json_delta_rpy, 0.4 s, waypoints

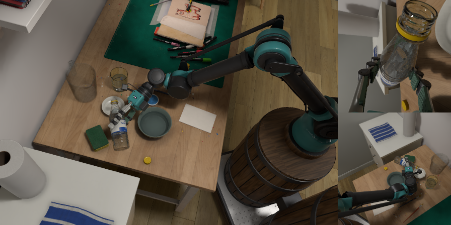R 451 770 814, -50 78 -37, 13 -36 -93, 59. Camera -72 840 1873, 44 -24 -87, -31 -95 11

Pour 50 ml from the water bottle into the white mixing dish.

{"arm": {"position": {"x": -1.1, "y": 0.3, "z": 4.5}, "rotation": {"roll": 0.2, "pitch": 4.1, "yaw": -0.1}, "grip": 0.47}}
